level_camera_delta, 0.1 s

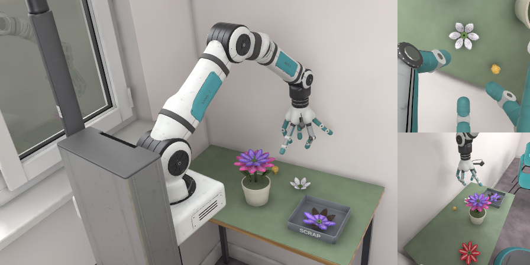R 284 806 1327, 0 100 -1, -46 1 89, 59, tips 0 -38 147, 111 -36 131, 22 30 147, -22 30 146, -111 -36 131. Base. Camera 1017, -6 48 88, 99 12 0

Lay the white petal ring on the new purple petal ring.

R505551502500499499501t500500500i502499498m501500500r500500500l498499498 B500500500
